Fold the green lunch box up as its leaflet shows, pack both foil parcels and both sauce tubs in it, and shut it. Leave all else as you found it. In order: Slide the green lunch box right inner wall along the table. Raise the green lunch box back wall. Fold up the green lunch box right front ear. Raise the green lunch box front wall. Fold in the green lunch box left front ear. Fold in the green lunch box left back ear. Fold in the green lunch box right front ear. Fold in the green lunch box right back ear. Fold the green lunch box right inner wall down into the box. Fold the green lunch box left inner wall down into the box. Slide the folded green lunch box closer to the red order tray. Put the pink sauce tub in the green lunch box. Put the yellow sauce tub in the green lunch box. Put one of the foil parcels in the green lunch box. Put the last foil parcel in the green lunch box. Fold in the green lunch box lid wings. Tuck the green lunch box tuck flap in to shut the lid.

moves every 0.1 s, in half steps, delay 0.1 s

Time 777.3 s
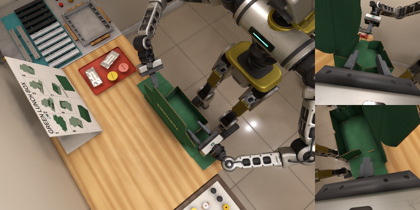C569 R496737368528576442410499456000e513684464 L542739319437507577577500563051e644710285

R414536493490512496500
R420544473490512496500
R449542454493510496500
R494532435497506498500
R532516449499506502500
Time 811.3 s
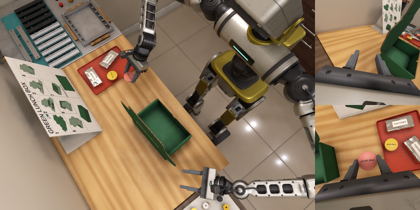C569 R470732373458585469440499580052e497674461 L525726262409538519521500598048e641676257

R541492401
R541496401500498500500
R542498403500498500500e466528396
R542500403e474522391
R543500402498496499500
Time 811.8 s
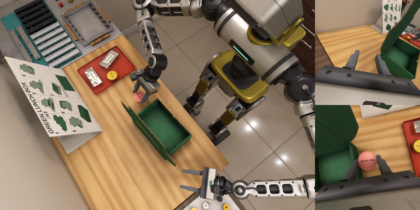C569 R482731346459586469438499579052e487684433 L525726262409538519521500598048e641676257

R543502402
R542502403
R543502402500498500500
R541508405
R532534423500498500500
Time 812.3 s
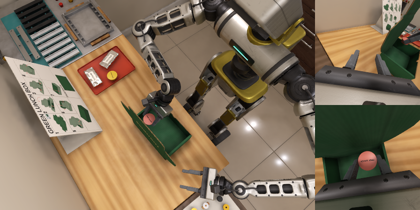C569 R495732319460586468436500577052e489689404 L525726262409538519520500598048e641676257

R522562446
R512580470497498501500e519530477
R504586490
R500570500
R501546503500500500510
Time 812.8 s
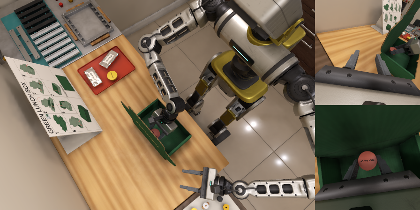C569 R498752311460585467436500577052e495697397 L525726262409538519521500598048e641676257

R501522503
hold
hold
hold
hold
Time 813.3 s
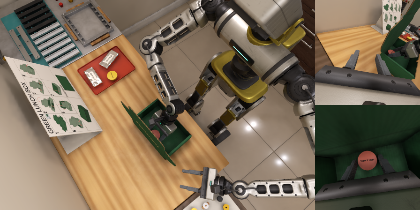C569 R498754312460585467436500577062e496698397 L525726262409538519521500598048e641676257

R500454500
R499410502
R490400515
R480416535502500501503
R468450562504496498500
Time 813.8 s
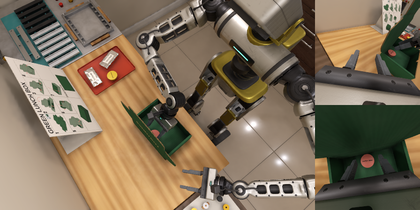C569 R496735315460585467436499577065e490690400 L525726262409537519521500598048e641676257

R461484584506490494500
R458500594507488493500
R458504594507488493500e491474605
R458502594508488495500
R455502594508490495504
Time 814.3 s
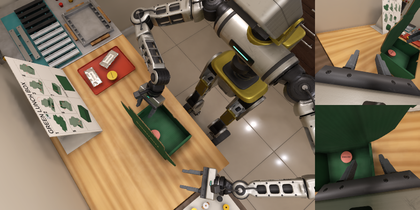C569 R484733340468589469428498569065e486684428 L525726262409537519521500598048e641676257

R451502592507490493500
R448502590507490493500
R444504585506490494500
R439504582508488495500
R436506583509488494500
